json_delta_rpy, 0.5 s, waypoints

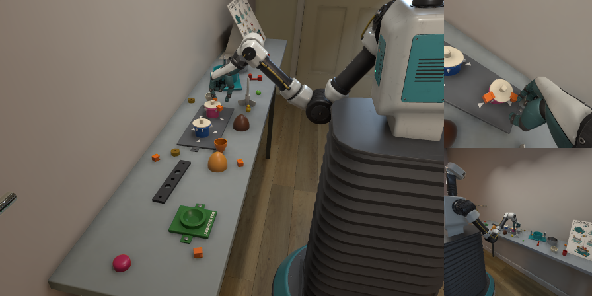R 551 -250 857, 0 6 -100, 100 -2 -1, 15, tips 15 26 124, 15 68 125, 6 43 74, -10 40 66, -22 39 60. Base. Camera 280 895 1403, 19 -82 -55, -97 -23 0

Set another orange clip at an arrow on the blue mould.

{"arm": {"position": {"x": -0.4, "y": -8.6, "z": 29.6}, "rotation": {"roll": 0.3, "pitch": -0.2, "yaw": 0.7}, "grip": 0.15, "thumb": {"thumb_x": 0.7, "thumb_y": -0.5, "thumb_z": 0.0}, "index": {"index_x": 0.8, "index_y": -1.5, "index_z": -0.2}, "middle": {"middle_x": 0.0, "middle_y": 0.3, "middle_z": -0.2}, "ring": {"ring_x": 0.0, "ring_y": 0.0, "ring_z": 0.2}, "little": {"little_x": 0.4, "little_y": 0.1, "little_z": -1.6}}}
